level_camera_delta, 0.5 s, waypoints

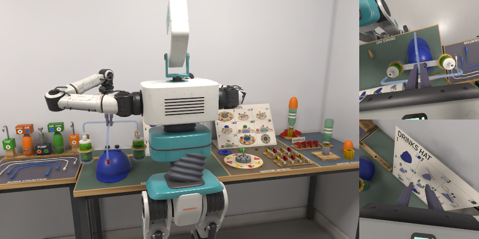R -26 437 1779, -29 91 31, 73 0 69, 42. L -381 410 1484, 0 100 -4, -100 0 -9, 7. Base. Camera 693, 0 26 97, 100 1 0

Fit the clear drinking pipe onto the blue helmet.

R500500500 L499524501499499499493 B500500500
